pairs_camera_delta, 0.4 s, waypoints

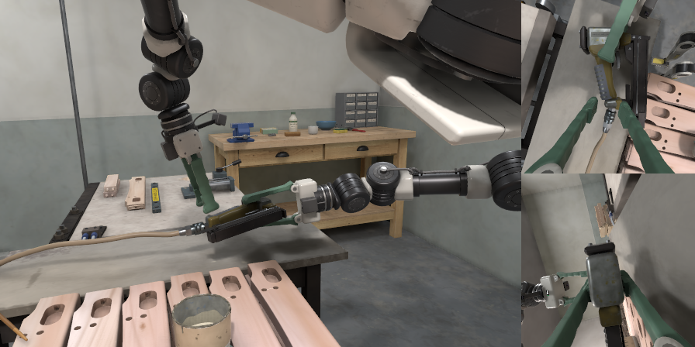R -24 88 852, -98 16 -13, 14 97 20, 40. L -118 61 785, 28 91 32, 42 18 -89, 40. Camera 350, -3 -98 -22

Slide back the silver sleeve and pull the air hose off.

R: position x=+1 y=-3 z=-1 rotation rx=-0.5 ry=-0.4 rz=+0.6 grip=-9 | L: position x=-22 y=+14 z=-19 rotation rx=-8.3 ry=+6.4 rz=+15.4
